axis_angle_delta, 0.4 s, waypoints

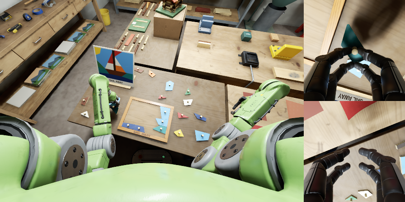R 382 -538 111, 0 0 -100, -81 58 0, 17, tips 18 -17 146, 18 17 147, -18 17 146, -18 -17 146. L 447 267 77, 1 1 -100, -16 99 1, 9, tips 18 13 146, 18 -12 146, -18 -6 146, -18 6 146. Base. Head 0 62. Camera 97 -1 788, 47 0 -88, 0 -100 0

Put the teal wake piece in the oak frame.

right position: 0.0 0.0 0.0; rotation: -0.39 -0.92 -0.05 0.1; thumb: 0.0 0.0 0.0; index: 0.0 0.0 0.0; middle: 0.0 0.0 0.0; ring: 0.0 0.1 0.0
left position: -6.8 -8.6 -0.5; rotation: -0.02 0.01 1.00 29.6; gripper: 0.0; thumb: 0.0 -0.4 -0.1; index: 0.0 0.5 -0.2; middle: 0.0 0.8 -0.4; ring: 0.0 -0.8 -0.4
base: 0.0 0.0 0.0
head: 0.1 -0.2
